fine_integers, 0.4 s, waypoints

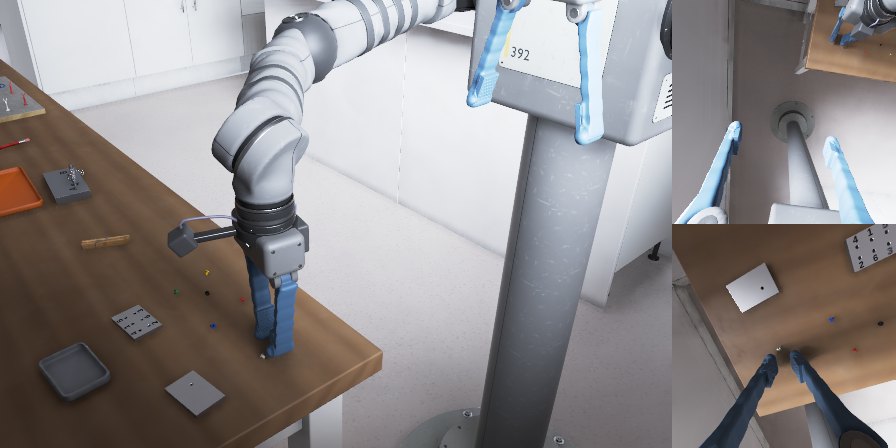R 629 27 24, 0 0 -100, -14 -99 0, 20. L 380 168 293, 0 0 -100, 0 -100 0, 124. Camera 931 535 519, -53 -68 -50, -79 62 0
62880,2653,2391,31325,-2279,1,2046,38030,16805,29294,31402,27,-5,12400

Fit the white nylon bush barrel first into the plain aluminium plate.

63850,2721,2449,29146,-11737,-15,2045,38031,16804,29292,31401,27,-6,12400
